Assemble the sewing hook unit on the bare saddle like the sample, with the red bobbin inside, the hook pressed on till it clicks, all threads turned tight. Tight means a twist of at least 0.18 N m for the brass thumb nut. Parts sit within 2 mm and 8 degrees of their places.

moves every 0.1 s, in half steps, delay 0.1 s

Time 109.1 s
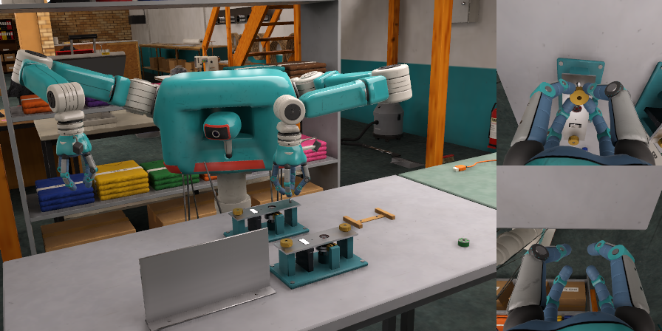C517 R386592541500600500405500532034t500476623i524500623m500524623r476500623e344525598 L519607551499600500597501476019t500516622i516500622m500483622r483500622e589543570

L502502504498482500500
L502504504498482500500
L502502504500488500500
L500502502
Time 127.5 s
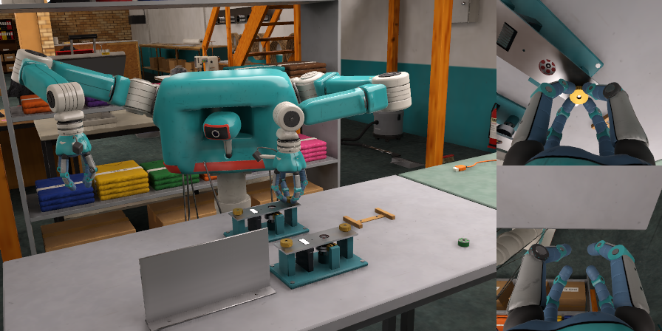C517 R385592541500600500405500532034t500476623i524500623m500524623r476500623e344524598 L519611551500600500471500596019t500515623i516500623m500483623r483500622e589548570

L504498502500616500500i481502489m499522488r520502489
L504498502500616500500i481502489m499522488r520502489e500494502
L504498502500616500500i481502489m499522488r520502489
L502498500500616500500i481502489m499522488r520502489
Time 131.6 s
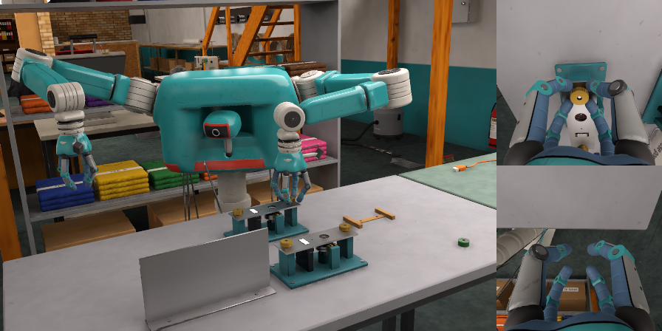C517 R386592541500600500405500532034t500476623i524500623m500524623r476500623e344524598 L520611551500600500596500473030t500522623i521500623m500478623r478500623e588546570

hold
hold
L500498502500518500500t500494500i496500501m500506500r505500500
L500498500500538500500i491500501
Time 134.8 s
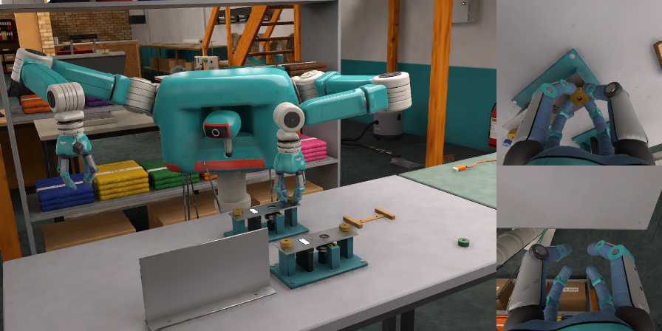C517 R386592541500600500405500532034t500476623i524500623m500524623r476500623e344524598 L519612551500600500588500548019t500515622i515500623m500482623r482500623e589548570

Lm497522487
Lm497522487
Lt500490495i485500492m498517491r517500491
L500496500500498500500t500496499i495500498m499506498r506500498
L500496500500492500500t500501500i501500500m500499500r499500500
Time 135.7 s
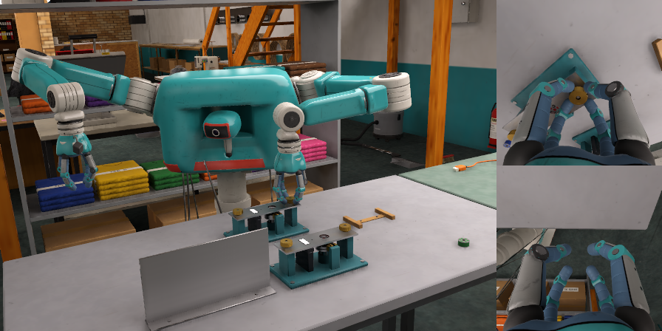C517 R386592541500600500405500532034t500476623i524500623m500524623r476500623e344524598 L520611551500600499580500560026t500518623i519500624m500479624r479500623e589549570

L500498502500388500500i501500499
L500496502500384500500
L500498502500386500500i501500500
L500498502500386500500t500501500e498498498
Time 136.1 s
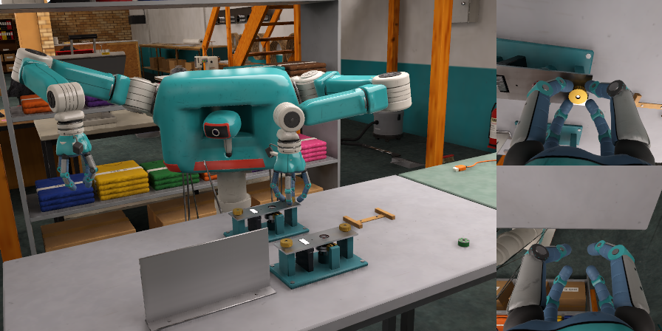C517 R386592541500600500405500532034t500476623i524500623m500524623r476500623e344524598 L520611551500600500510500599029t500520623i520500623m500477624r478500623e589548570

L500498502500384500500i501500500
L500496502500386500500
L500496502500386498500t500501500m500501499
L500498502500386498500e498498498
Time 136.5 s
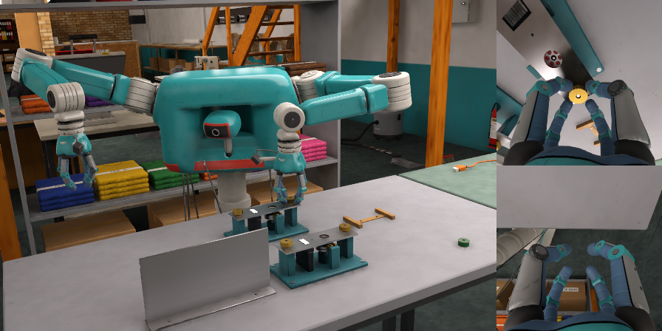C517 R386592541500600500405500532034t500476623i524500623m500524623r476500623e344523598 L520611551500600500431500573030t500521623i521500623m500477624r478500623e589548570

L500498502500386500500
L500496502500386500500
L500498502500384500500
L500498500500386498500e498496498
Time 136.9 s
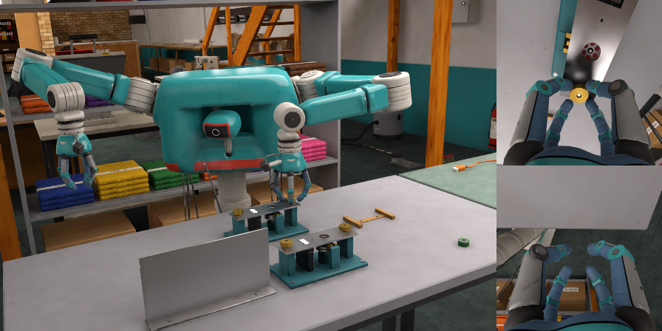C517 R386592541500600500405500532034t500476623i524500623m500524623r476500623e344523598 L520611551500600501400500495030t500521623i521500623m500478623r478500623e589548570

L500498500500386498500
L500496502498386498500
L500498502498386498500
Re502500500 L500498502500384500500e500494500
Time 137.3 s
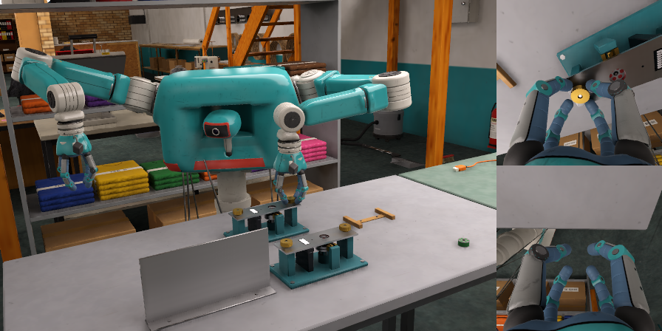C517 R386592541500600500405500532034t500476623i524500623m500524623r476500623e344523598 L520611551500600500447500415030t500521623i521500623m500478623r478500623e589548570

L500498502500384500500
L502496502500386498500
L500496502500386498500
L500498502500384500500
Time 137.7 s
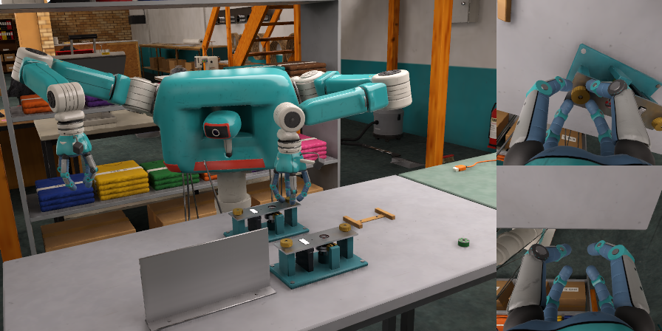C517 R386592541500600500405500532034t500476623i524500623m500524623r476500623e345523598 L520611551500600500519500402030t500521623i521500623m500478623r478500623e589547570

L500498500498384500500
L500496500500386498500e500492500
L500496502500386498500
L500498502500394500500
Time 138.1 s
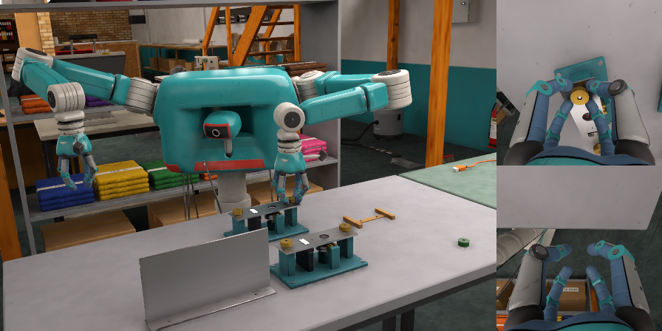C517 R386592541500600500405500532034t500476623i524500623m500524623r476500623e345523598 L520611551500600500587500451030t500521623i521500623m500478623r478500623e589547570

L500498502500434500500
L500498502500476500500
hold
hold
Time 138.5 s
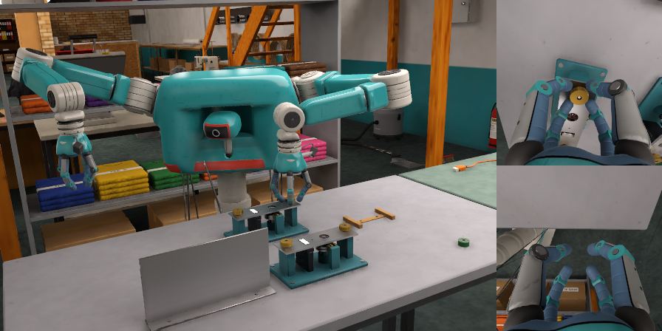C517 R386592541500600500405500532034t500476623i524500623m500524623r476500623e345523598 L519611551500600500599500490030t500521623i521500623m500478623r478500623e588547570

L502496502500516500500t500496500i496500500m500504500r504500500
L502496502500538500500t500495500m500510500r505500500
L500496502500568500500t500495500i495500500m500505500r505500500
L500498502500596500500t500495500i495500500m500499500r501500500
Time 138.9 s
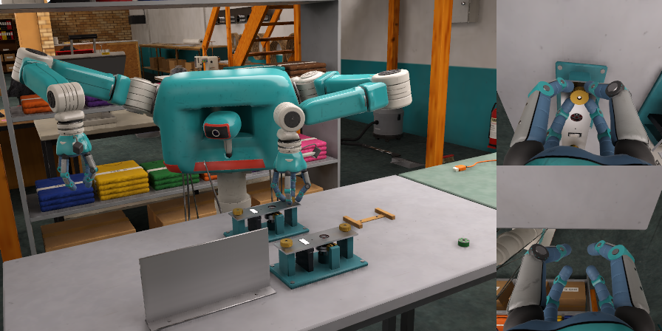C517 R386592541500600500405500532034t500476623i524500623m500524623r476500623e345523598 L519611551500600500595500470023t500518623i519500623m500482624r480500624e589547570

L502498502500608500500t500500499i495500500m500499499
L500498502500610502500t500498499i499500499m500504498r504500498e498498500
L500498502500610502500t500492496i490500495m500515494r515500494
L500498502500610500500t500485493i482500489m500523489r524500488
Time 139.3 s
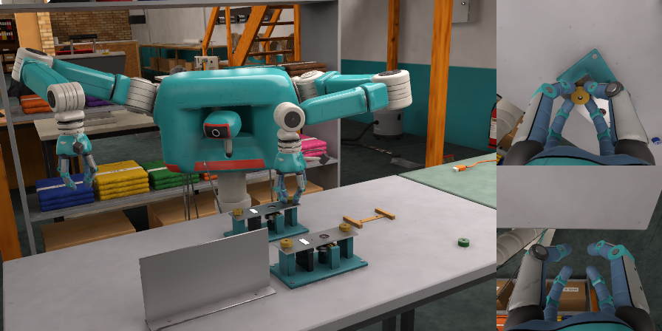C517 R386592541500600500405500532034t500476623i524500623m500524623r476500623e345523598 L520611551500600500546500411022t500517623i516500623m500482623r480500624e589547570

L500498502500612500500t500481490i476500485m500527485r528500483
L500496502500612502500m500525485
L500496504500612502500
L500496504500610500500r526500484e500496500
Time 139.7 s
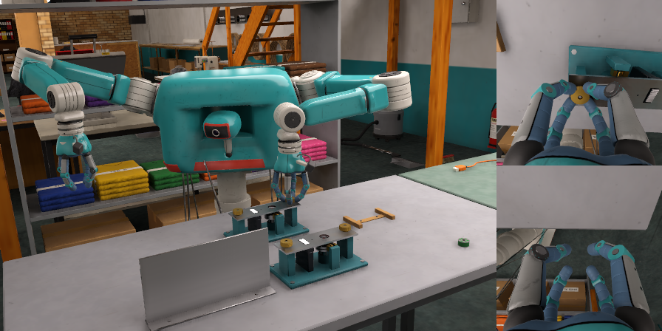C517 R386592541500600500405500532034t500476623i524500623m500524623r476500623e345523598 L520611551500600500465500406019t500516623i515500622m500484623r482500623e589548570

L500496504500610500500
L500496504500612500500
L502496506500612502500
L502496506500610502500
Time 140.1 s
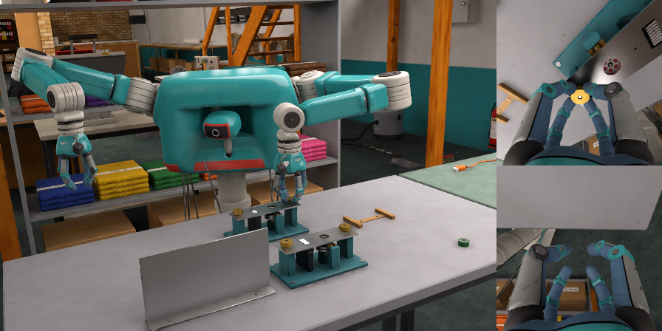C517 R386592541500600500405500532034t500476623i524500623m500524623r476500623e345523598 L519611551500600500407500463019t500516623i515500622m500484623r483500623e589548570

L502496506500610500500e498498500
L502498506500612500500
L502498506500610500500
L504496506500610500500
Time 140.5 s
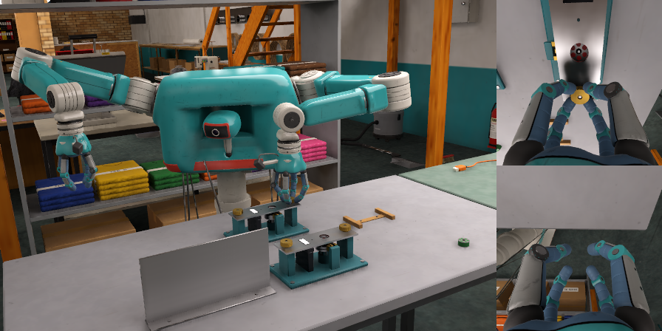C517 R386592541500600500405500532034t500476623i524500623m500524623r476500623e345523598 L519612551500600500410500543019t500516623i515500622m500484623r483500623e589548570

L504496506502612500500
L504498506502612500500i477501486r525501485e502498500
L504498504500612500500i477501486r525501485
L504496504500606500500i477501486r525502485
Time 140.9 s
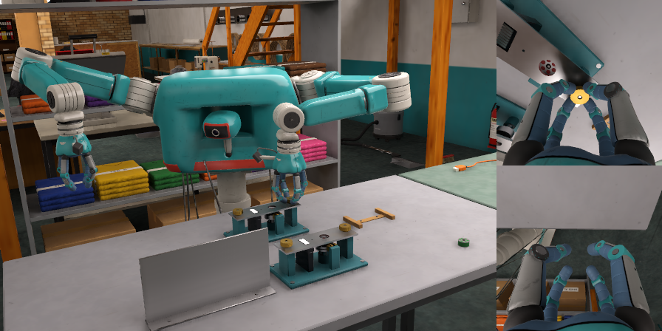C517 R386593541500600500405500532034t500476623i524500623m500524623r476500623e345523598 L519612551500600500471500596019t500516623i515500622m500484623r483500623e589548570

L506498504500574500500i477502486r526502485
L504498504500542500500i476502485m499525484r525502485
L502498504500528498500i475502485r523502486
L502498504500524500500i475502484r523502486
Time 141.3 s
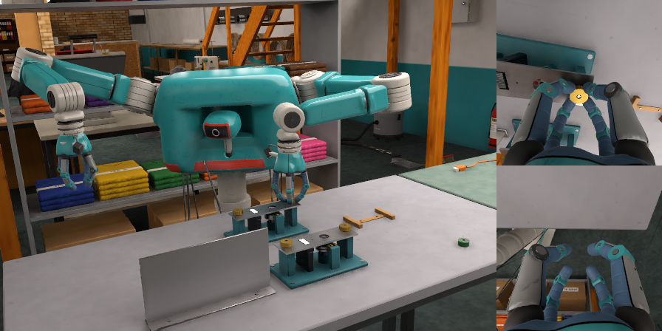C517 R386592541500600500405500532034t500476623i524500623m500524623r476500623e345523598 L519612551500600500518500598019t500516623i516500623m500484623r484500623e589549570

L500498502500498500500i475502484r523502486
Li475502484m500526484r523502486
Li475502484r523502486
Lt500482489i475502484r523502486
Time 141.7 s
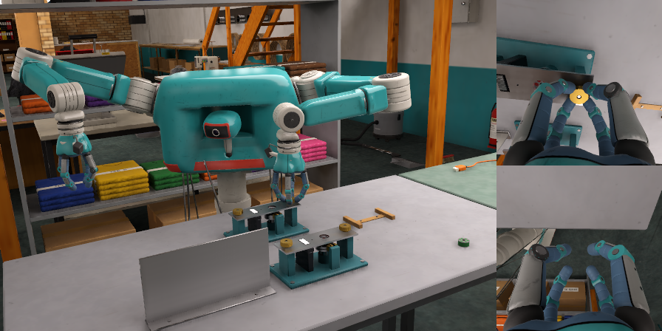C517 R386592541500600500405500532034t500476623i524500623m500524623r476500623e345523598 L519611551500600500519500598020t500516623i517500623m500483623r483500623e589549570

Li475502484r523502486
Lt500484491i479502488m500522487r520502489
Lt500493497i490501496m500510496r509501496
Lt500501500i501500500m500499500r499500500
Lt500502500i502500500m500498500r498500500
Lt500503500i503500500m500498500r497500500
Lt500504500i503500500m500497500r497500500
Lt500510500i510500500m500490500r490500500
L500496502t500512500i512500500m500487500r488500500
Lm500490500
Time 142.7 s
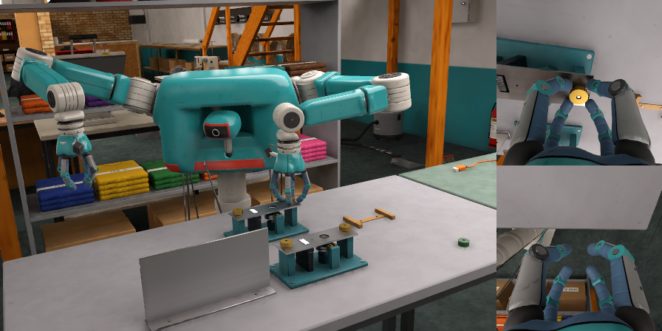C517 R386592541500600500405500532034t500476623i524500623m500524623r476500623e345523598 L519612551500600500520500598035t500525623i524500623m500476623r476500623e589549570

Lr494500500
hold
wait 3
L502496502
L502484502
